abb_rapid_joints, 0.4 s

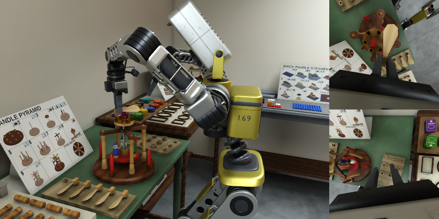R joints 130 74 -102 137 -86 83 55, 366 -240 284, 47 7 -88, 15 -99 0, 33. L joints 139 19 -125 97 -42 75 93, 408 74 285, -4 -2 -100, -61 79 0, 13. Torso joints 354. Base. Camera -2 1178 642, 19 -94 -29, -98 -21 2
T_ROB_R: MoveAbsJ [130.4,73.7,-102.4,137.3,-86.4,83.4,55.4], vmax, fine, tool0;
T_ROB_R: g_MoveTo 32.7;
T_ROB_L: MoveAbsJ [138.9,19.2,-125.5,96.7,-42.3,74.9,93.3], vmax, fine, tool0;
T_ROB_L: g_MoveTo 13.0;
Set_torso [353.8];
Set_base [0.0,0.0,0.0];

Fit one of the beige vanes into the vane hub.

T_ROB_R: MoveAbsJ [130.3,73.8,-102.5,137.3,-86.4,83.3,55.4], vmax, fine, tool0;
T_ROB_L: MoveAbsJ [142.9,12.5,-126.4,91.9,-35.1,75.0,109.5], vmax, fine, tool0;
T_ROB_L: g_MoveTo 0.0;
Set_base [-0.1,0.0,0.0];
